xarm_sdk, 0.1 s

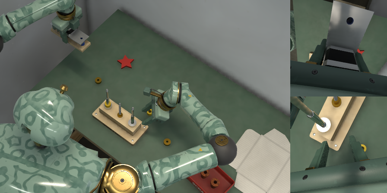R 455 -204 80, -16 50 -85, 95 32 1, 46. L 612 151 235, 0 0 -100, 94 -33 1, 48. Base. Camera -310 -382 1578, 49 12 -86, 31 -95 4
right.set_servo_cartesian([455.1, -203.8, 79.9, 179.6, -31.8, 108.6])
right.set_gripper_position(355)
left.set_servo_cartesian([612.2, 151.5, 235.4, 179.7, 0.1, 70.6])
left.set_gripper_position(369)
base.move(0.0, 0.0, 0.0)

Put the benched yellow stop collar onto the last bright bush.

right.set_servo_cartesian([499.0, -206.1, 53.4, 179.6, -31.6, 108.7])
left.set_servo_cartesian([612.0, 151.4, 236.8, 179.7, 0.1, 70.6])
left.set_gripper_position(291)
